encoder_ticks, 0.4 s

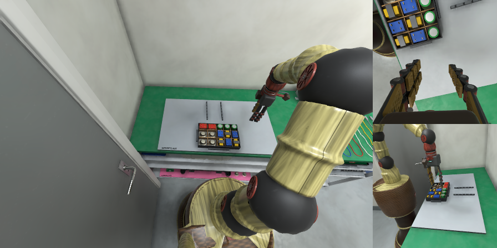R joints 33 4 30 94 0 52 -99, 474 -287 1068, 0 0 -100, 91 -41 0, 56. Torso joints 258. Base. Camera 45 177 1736, 54 -9 -84, -16 -99 0
2424,2094,2394,3120,2051,2634,921,56,258,0,0,2048

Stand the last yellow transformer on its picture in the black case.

2464,2137,2374,3065,2044,2664,933,90,258,0,0,2048
